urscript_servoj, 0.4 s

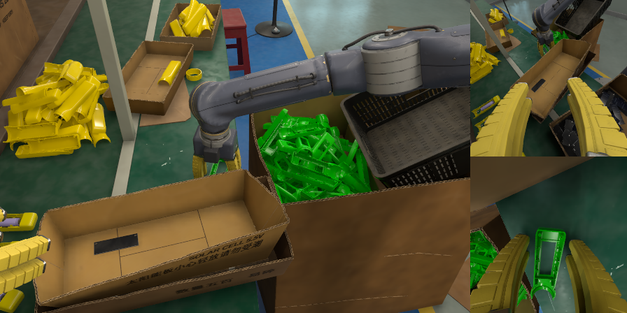R joints 67 -4 -88 35 96 -88 -52, 722 6 763, 4 -5 -100, 87 49 1, 63. L joints 47 51 -18 67 150 -121 -32, 630 446 1063, 15 -83 -54, -99 -16 -1, 61. Camera 248 485 1453, 49 -56 -67, -76 -65 0
servoj([1.1758, -0.0714, -1.5376, 0.6095, 1.6740, -1.5324, -0.9050]) # right
rq_move(110) # right
servoj([0.8170, 0.8927, -0.3182, 1.1773, 2.6239, -2.1082, -0.5616]) # left
rq_move(115) # left

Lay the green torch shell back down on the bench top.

servoj([1.2141, -0.0232, -1.5414, 0.7368, 1.7126, -1.6001, -0.8094]) # right
rq_move(112) # right
servoj([0.8168, 0.8929, -0.3181, 1.1782, 2.6238, -2.1078, -0.5614]) # left
rq_move(116) # left
